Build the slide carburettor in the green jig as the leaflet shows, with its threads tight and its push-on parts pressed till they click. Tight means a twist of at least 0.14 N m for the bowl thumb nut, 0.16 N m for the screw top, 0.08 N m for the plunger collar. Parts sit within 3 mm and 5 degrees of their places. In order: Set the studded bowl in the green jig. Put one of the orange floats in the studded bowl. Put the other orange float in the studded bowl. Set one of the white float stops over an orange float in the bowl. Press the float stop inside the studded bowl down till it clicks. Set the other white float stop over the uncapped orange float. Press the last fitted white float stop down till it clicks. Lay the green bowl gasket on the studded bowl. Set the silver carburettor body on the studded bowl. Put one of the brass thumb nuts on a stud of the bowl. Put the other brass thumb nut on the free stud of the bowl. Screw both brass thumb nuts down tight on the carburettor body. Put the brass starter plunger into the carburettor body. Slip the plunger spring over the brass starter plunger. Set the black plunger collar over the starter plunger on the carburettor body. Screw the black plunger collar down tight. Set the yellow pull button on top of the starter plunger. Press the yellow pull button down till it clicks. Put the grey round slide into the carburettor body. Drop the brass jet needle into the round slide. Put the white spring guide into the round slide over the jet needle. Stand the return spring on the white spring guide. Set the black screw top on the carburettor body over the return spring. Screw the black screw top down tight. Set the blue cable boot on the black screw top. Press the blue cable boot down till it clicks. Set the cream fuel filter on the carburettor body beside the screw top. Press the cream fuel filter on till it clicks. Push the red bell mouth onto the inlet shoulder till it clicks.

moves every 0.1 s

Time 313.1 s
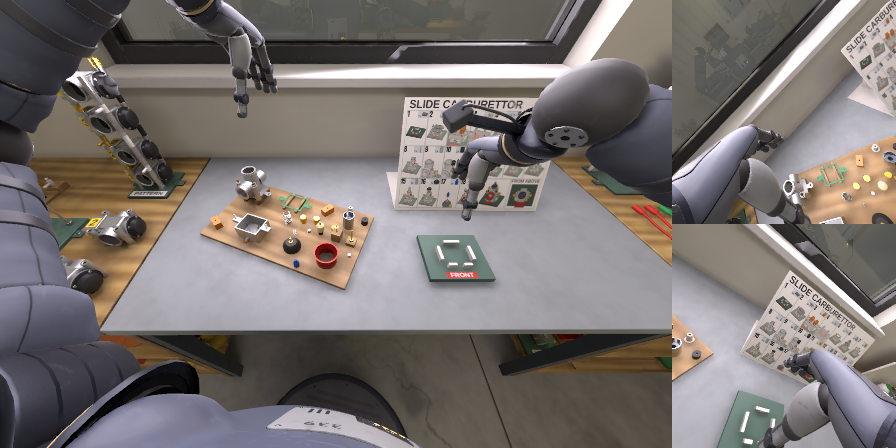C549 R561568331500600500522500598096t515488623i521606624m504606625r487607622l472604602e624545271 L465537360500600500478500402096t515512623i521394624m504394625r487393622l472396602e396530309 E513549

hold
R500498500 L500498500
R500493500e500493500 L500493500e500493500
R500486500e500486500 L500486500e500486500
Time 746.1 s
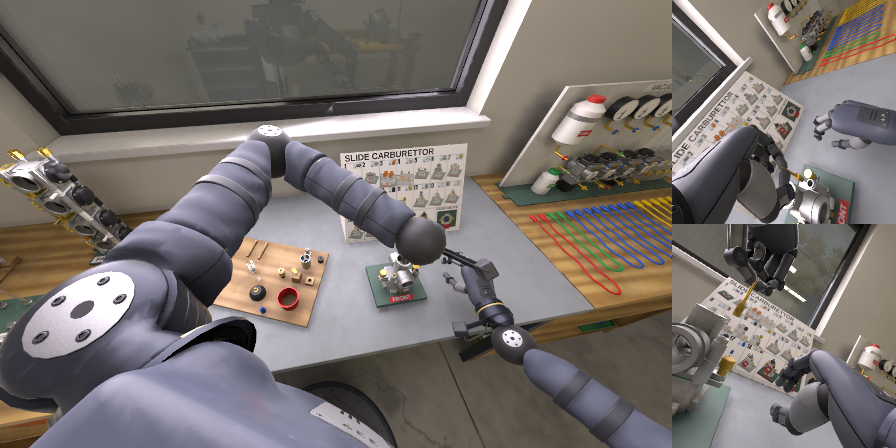C548 R580638332484570570505430571023t515528624i524566625m506566626r490540566l479539560e620594215 L554613326506599510446512417000t518463606i519448608m506457569r490459561l478460555e470555346 E532548

L500513500
L500506500
hold
hold
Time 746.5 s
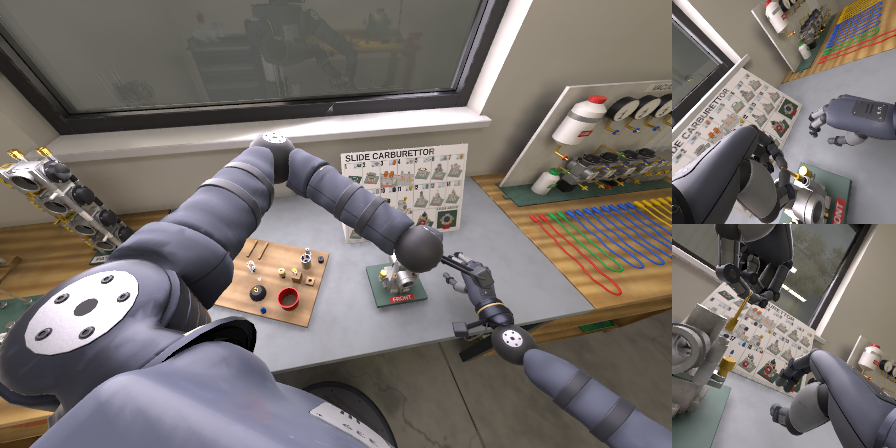C548 R580638332484570570505430571023t515528624i524566625m506566626r490540566l479539560e621594215 L554616326507599510446512417000t518463606i519448608m506457569r490459561l478460555e471558345 E532548

hold
L500502500
L500504500501500501500
L500506500
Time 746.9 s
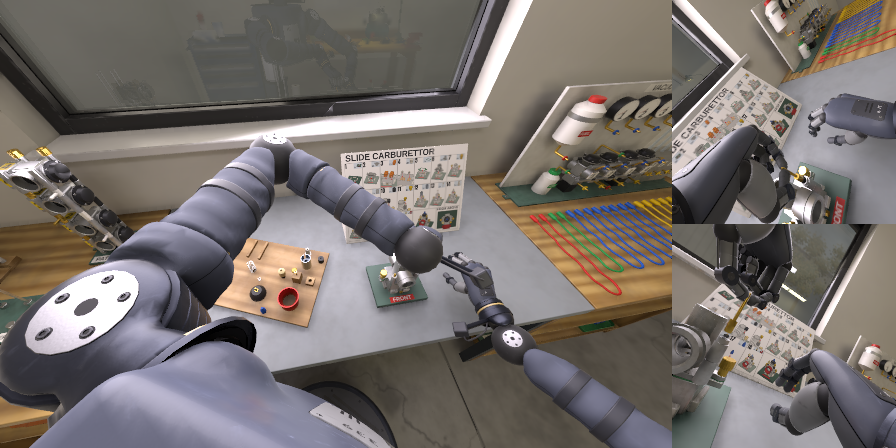C548 R580638332484570570505430571023t515528624i524566625m506566626r490540566l479539560e621594215 L554617326506599510446512417000t518463606i519448608m506457569r490459561l478460555e471558345 E532548

L501506500
L500507500
L500508500
L500508500
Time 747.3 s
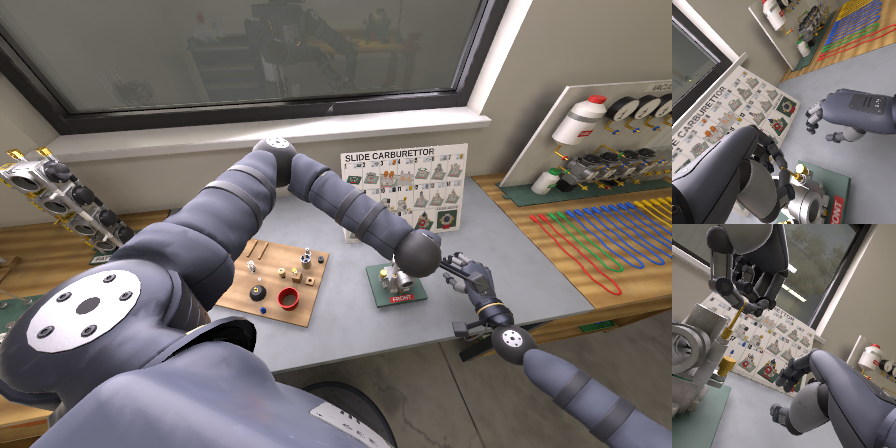C548 R580638332484570570505430571023t515528624i524566625m506566626r490540566l479539560e621594215 L554620326506599511446512417000t518463606i519448608m506457569r490459561l478460555e471560345 E532548

L500508500e501500500
L500508500e501500500
L500507500
L499507500
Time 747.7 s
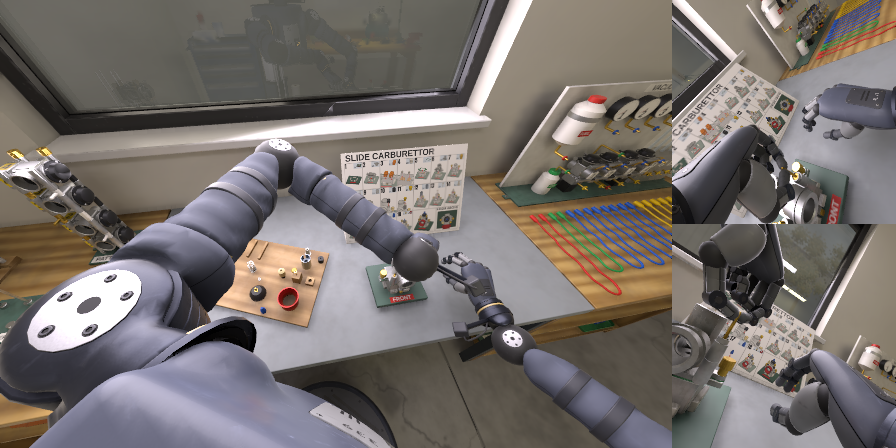C548 R580638332484570570505430571023t515528624i524566625m506566626r490540566l479539560e621594215 L554623326506599511446512417000t518463606i519448608m506457569r490459561l478460555e472561345 E532548

L499507500
L500505500
Lt499498500
hold
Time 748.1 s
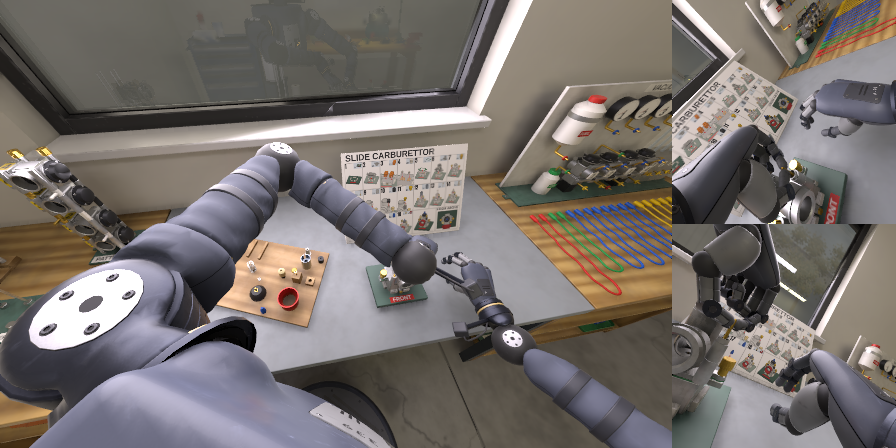C548 R580638332484570570505430571023t515528624i524566625m506566626r490540566l479539560e621594215 L554625326506599511446512417000t518463606i519448608m506457569r490459561l478460555e472562344 E532548

hold
hold
hold
hold
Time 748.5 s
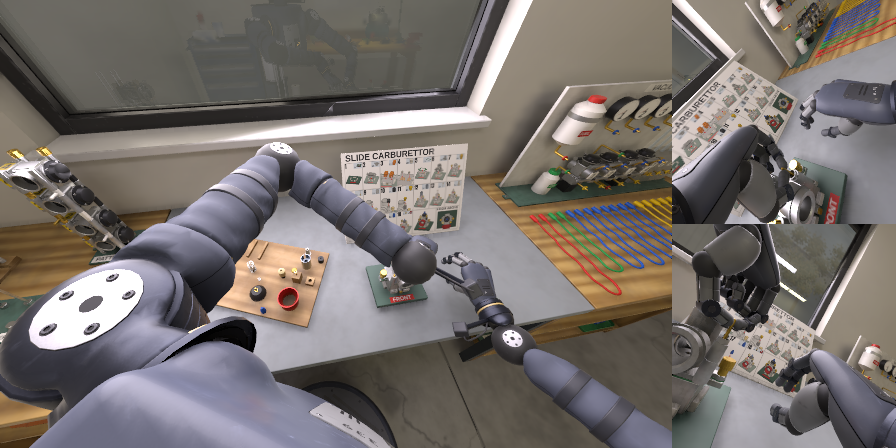C548 R580638332484570570505430571023t515528624i524566625m506566626r490540566l479539560e621594215 L554625326506599511446512417000t517463607i519448608m506457569r490459561l478460555e472562344 E532548

hold
hold
hold
hold
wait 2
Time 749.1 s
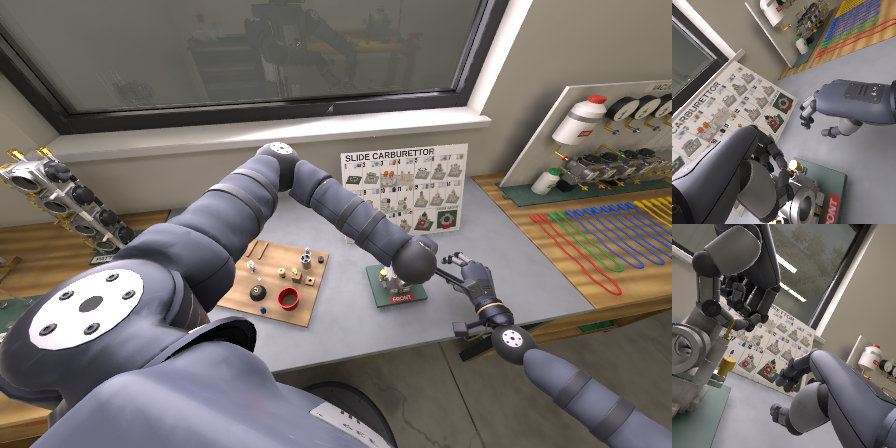C548 R580638332484570570505430571023t515528624i524566625m506566626r490540566l479539560e621594215 L554625326506599511446512417000t516463607i519448608m506457569r490459561l478460555e472562344 E532548

hold
hold
hold
hold
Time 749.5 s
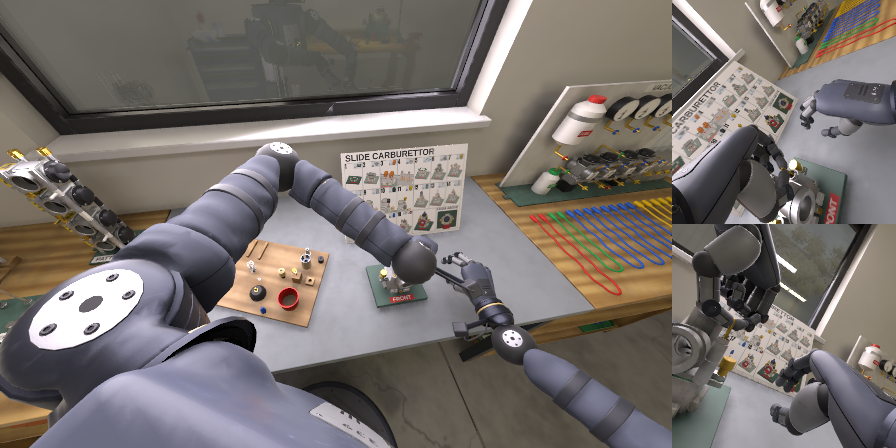C548 R580638332484570570505430571023t515528624i524566625m506566626r490540566l479539560e621594215 L554625326506599511446512417000t516463607i519448608m506457569r490459561l478460555e472562344 E532548

Lt501498499
Lt500499499i500501499
Lt500501500i500499500
Lt500502500i500498500
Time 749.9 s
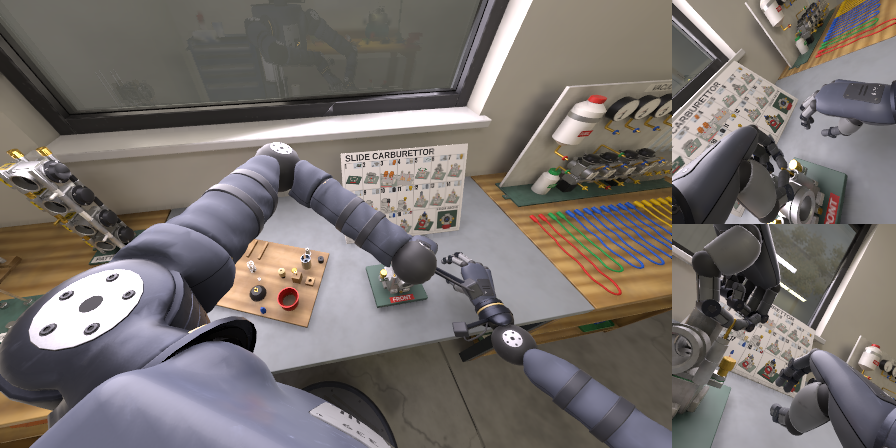C548 R580638332484570570505430571023t515528624i524566625m506566626r490540566l479539560e621594215 L554625326506599511446512417000t516464607i519447608m506457569r490459561l478460555e472562344 E532548

Lt500503500i500497500
Lt500504500i499496500
Lt500508501i498490500m500500502r500500501l500500501
Lt501504500i499491500r500500502l500501502
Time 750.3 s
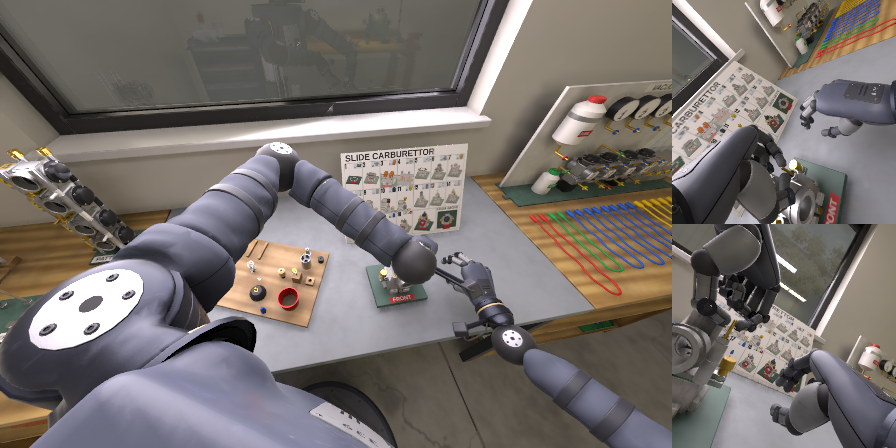C548 R580638332484570570505430571023t515528624i524566625m506566626r490540566l479539560e621594215 L554625326506599511446512417004t516468607i518442608m506457569r490459561l478460555e472562344 E532548

Lm500501503l501501503
Lm500500502r500500502
Lm500500503r499500502l500500502
hold
Lr500500502l500500501
L500498500
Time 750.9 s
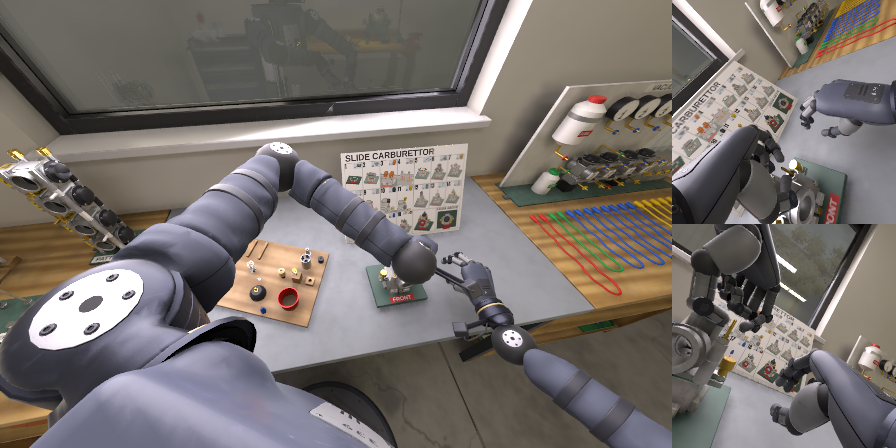C548 R580638332484570570505430571023t515528624i524566625m506566626r490540566l479539560e621594215 L554625326506599511446512417009t517470606i518436608m506457573r490459565l478461559e472562344 E532548

L500495500r500501501
L500492500
L499490500
L499491500
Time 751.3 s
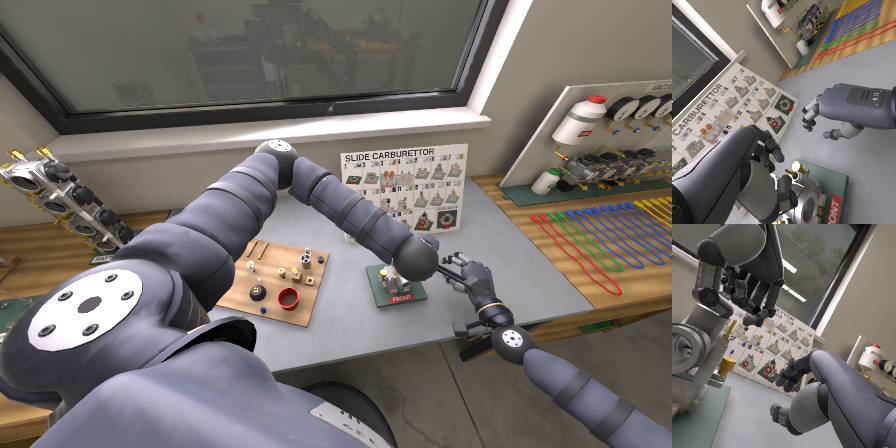C548 R580638332484570570505430571023t515528624i524566625m506566626r490540566l479539560e621594215 L554622326506599511446513417009t517470606i518436608m506457574r490460566l479461559e472561345 E532548

hold
hold
L500499500
L500492500
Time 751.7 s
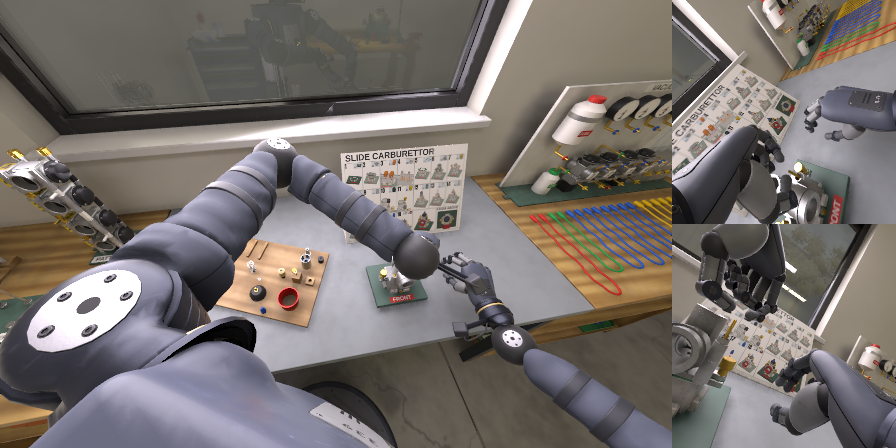C548 R580638332484570570505430571023t515528624i524566625m506566626r490540566l479539560e621594215 L554621326506599511446512417009t517470606i518436608m506457574r490460566l479461559e471560345 E532548

L498483500
L491480503500502500500
L482483506500504500500e475485505
L469494510500509500500e456487505
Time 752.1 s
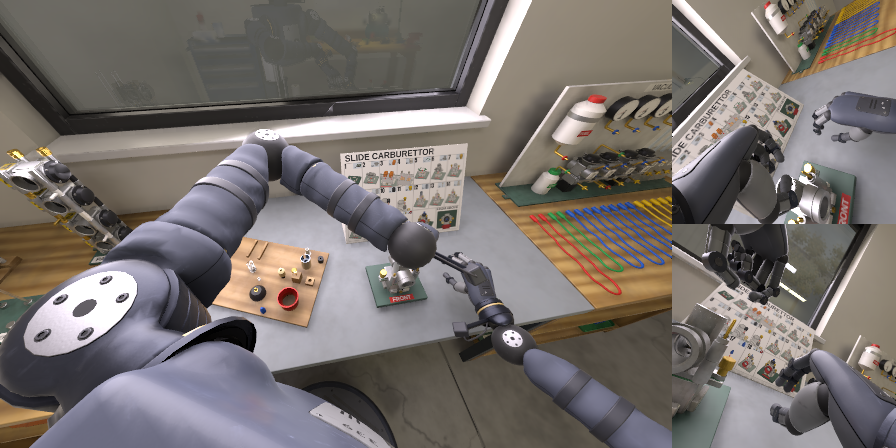C548 R580638332484570570505430571023t515528624i524566625m506566626r490540566l479539560e620594215 L551615327506599511444513418009t517470606i518436608m506457574r490460566l479461559e466556346 E532548

L459506513499514500500
L452512516499515500500
L450514516499515500500
L450515515500515501500
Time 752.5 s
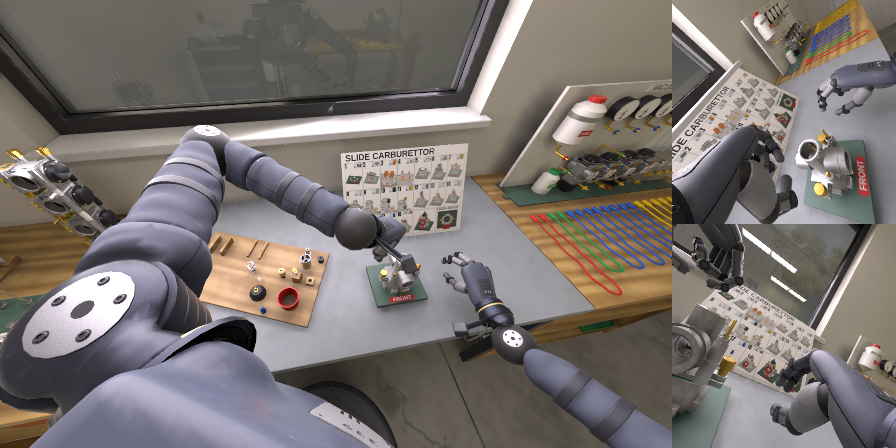C548 R580638332484570570505430571023t515528624i524566625m506566626r490540566l479539560e621594214 L532618334508599509428512432009t517470606i518436608m506457574r490460566l479461559e437555344 E532548

L450515515500515501500e429494475
L450515513499515500500
L450514511499516500500
L448515509499516500500
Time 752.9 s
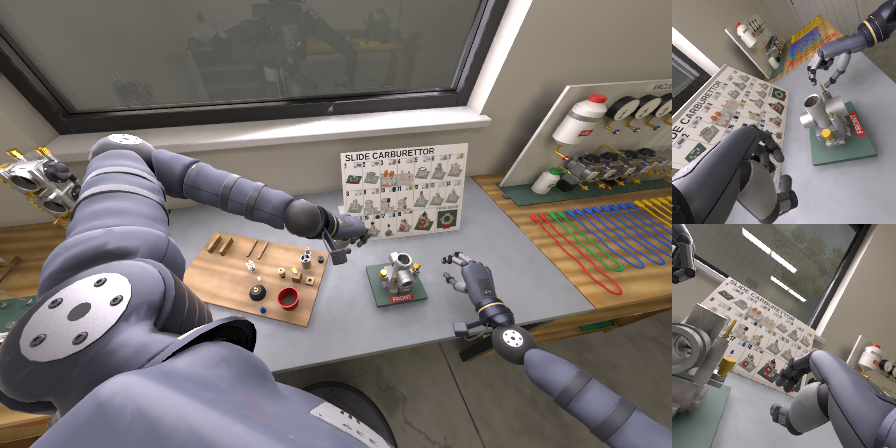C548 R580638332484570570505430571023t515528624i524566625m506566626r490540566l479539560e621594215 L510624339509599506414511450009t517470606i518436608m506457574r490460566l479461559e408553331 E532548

L449514507499515500500
L454513504500514501500
L460511501500513501500
L462511500500512501500
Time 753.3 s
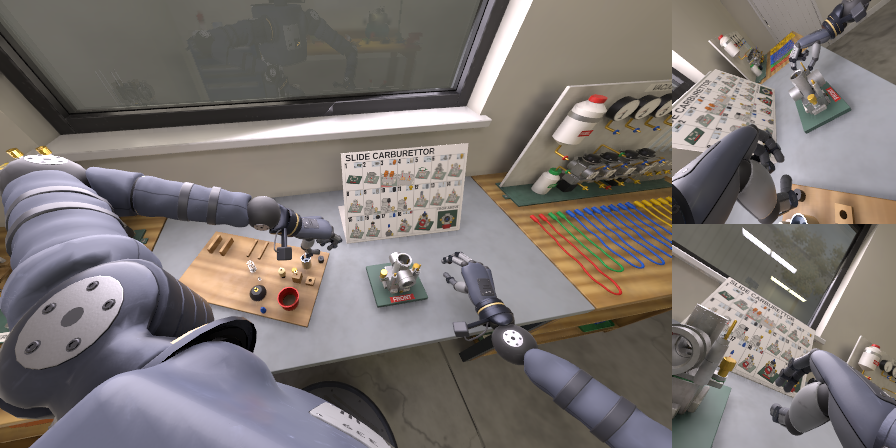C548 R580638332484570570505430571023t515528624i524566625m506566626r490540566l479539560e621594215 L490630341509599504406510468009t517470606i518436608m506457574r490460566l479461559e391553315 E532548

L461512498500512500500
L460512496500512501500
L457512495500513501500
L454513493499515501500
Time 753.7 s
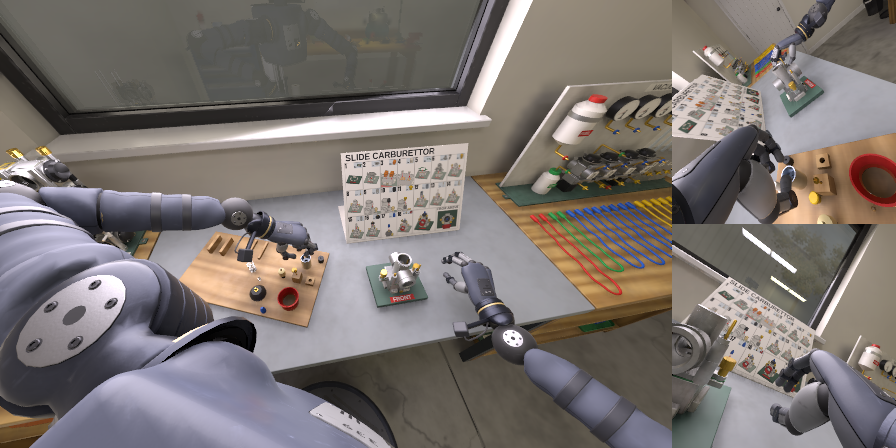C548 R580638332484570570505430571023t515528624i524566625m506566626r490540566l479539560e621594215 L473635340509600502402509485009t517470606i518436608m506457574r490460566l479461559e383554302 E532548

L453514492499515500500
L453513492500515500500e491498479
L457512493500514500500
L462511494500512501500
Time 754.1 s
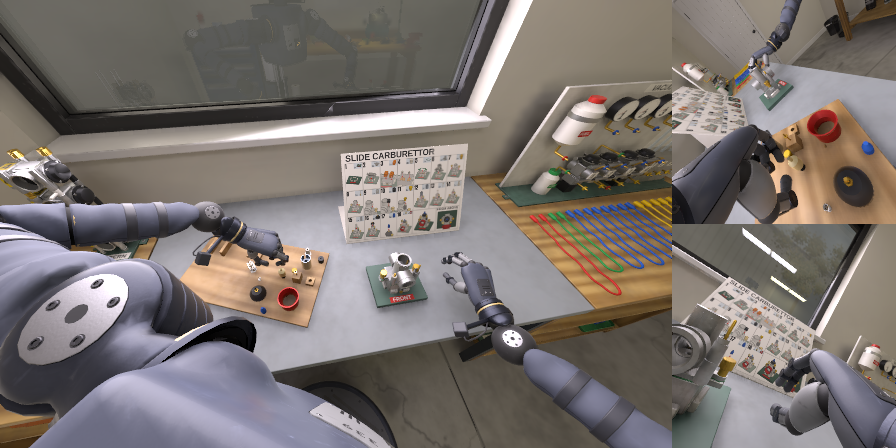C548 R580638332484570570505430571023t515528624i524566625m506566626r490540566l479539560e621594215 L453641336509600500401509505009t517470606i518436608m506457574r490460566l479461559e379554292 E532548

L472509496500509501500
L481507497500506500500
L490504498500504500500
L496502499
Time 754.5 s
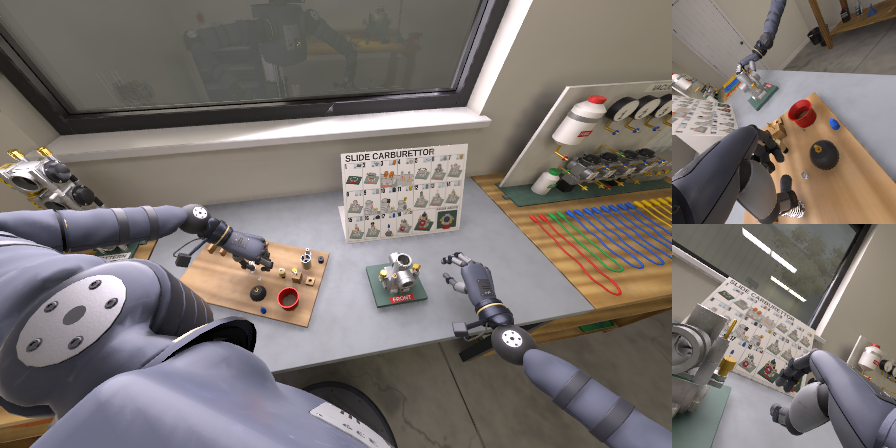C548 R580638332484570570505430571023t515528624i524566625m506566626r490540566l479539560e621594215 L444644335509600499401510514009t517470606i518436608m506457574r490460566l479461559e378555290 E532548

hold
hold
L500500499
L500504495
L500510492
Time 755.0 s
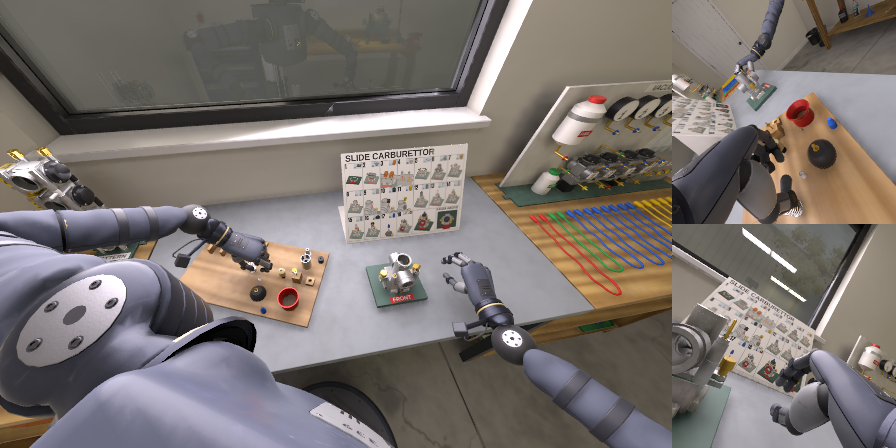C548 R580638332484570570505430571023t515528624i524566625m506566626r490540566l479539560e621594215 L444645334509600499402509515009t517470606i518436608m506457574r490460566l479461559e378555290 E532548

L500517494
L500520498e505496516
L500518500e507496519
L500514500
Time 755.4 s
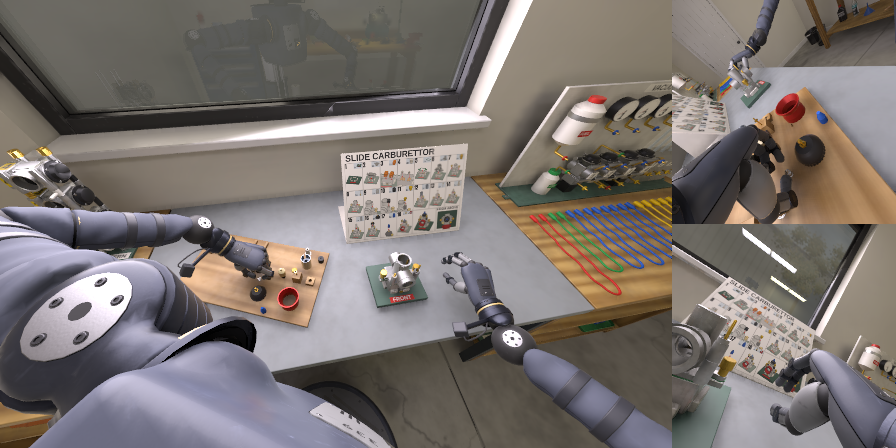C548 R580638332484570570505430571023t515528624i524566625m506566626r490540566l479539560e621594215 L444652332509600499402509515009t517470606i518436608m506457574r490460566l479461559e380554295 E532548

L500507500
hold
L500500499
hold
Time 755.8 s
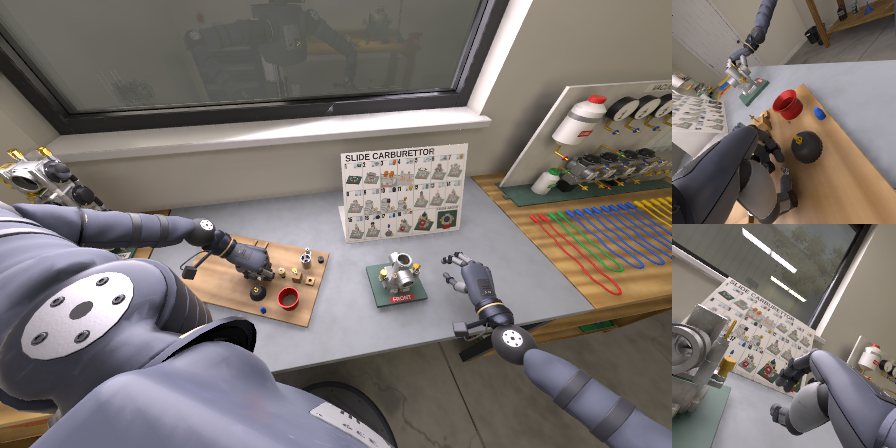C548 R580638332484570570505430571023t515528624i524566625m506566626r490540566l479539560e621594215 L444654332509600499402509515009t517470606i518436608m506457574r490460566l479461559e380554297 E532548

Lt500496500i500504500
Lt500495500i500505500
Li500505500
Li501505500
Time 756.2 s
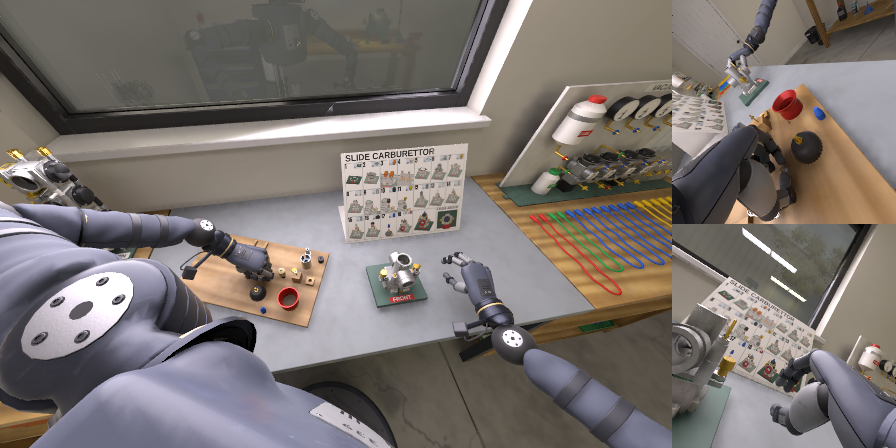C548 R580638332484570570505430571023t515528624i524566625m506566626r490540566l479539560e621594215 L444654332509600499402509515002t517466607i518440608m506457574r490460566l479461559e380554296 E532548

Lt500499500i501505500
Lt500499500i501505500
Lt500498500i500505500
Lt500501499i500501499
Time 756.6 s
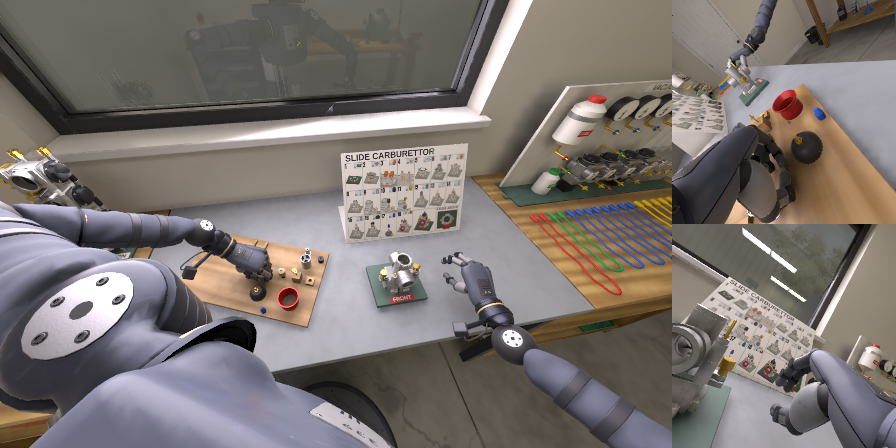C548 R580638332484570570505430571023t515528624i524566625m506566626r490540566l479539560e621594215 L444654332509600499402509515000t517465607i519445609m506457574r490460566l479461559e380554296 E532548

Lt500500499m500499499r500500499l500500499
Lm500499498r500499498l500500498
Lt500498499i500502499
Lm500500498r500499498l501500498
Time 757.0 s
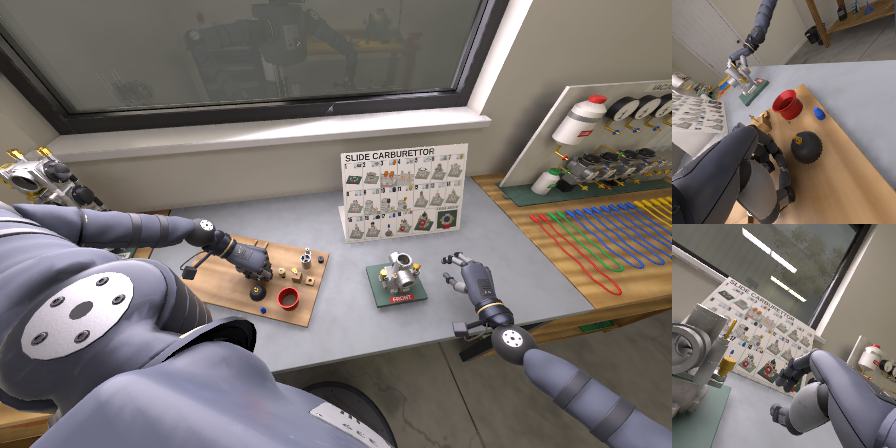C548 R580638332484570570505430571023t515528624i524566625m506566626r490540566l479539560e621594215 L444654332509600499402509515000t517465606i519445608m506456572r490459564l478461558e380554296 E532548

Li500502500
L500499500
L500492500t501498500r500500499
L501485500
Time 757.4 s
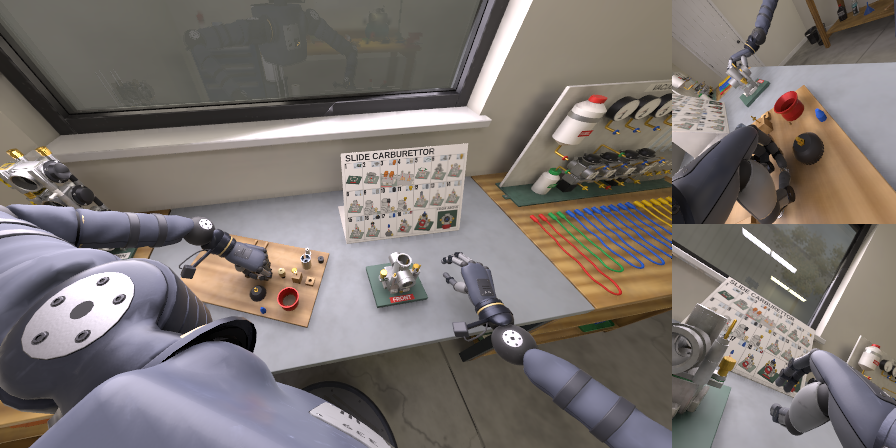C548 R580638332484570570505430571023t515528624i524566625m506566626r490540566l479539560e621594214 L444652332509600499402509515000t517465606i519445608m506456571r490459563l479461557e380553295 E532548

L504477500
L508473501500499500500
L518475503500495500500
L530479505500490500500
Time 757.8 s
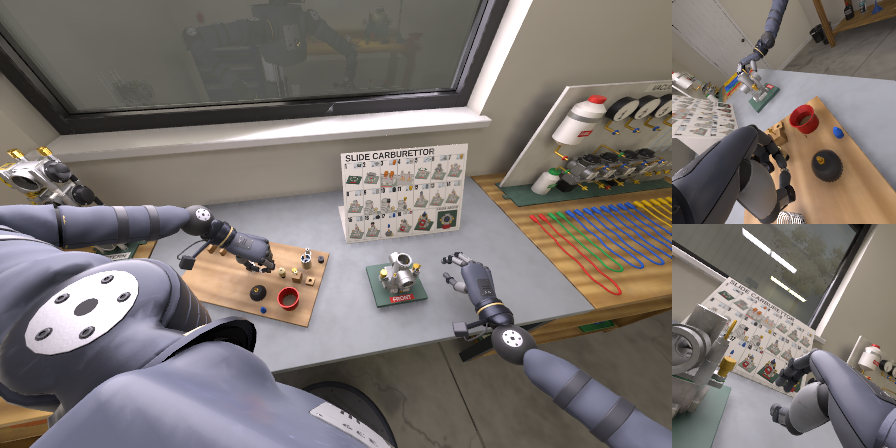C548 R580638332484570570505430571023t515528624i524566625m506566626r490540566l479539560e621594215 L449641333509600499401509510000t518465606i519445608m506456571r490459563l479461557e378552291 E532548

L542483508500487500500
L548485509500486500500
L549486509500486500500
L548486508500486500500
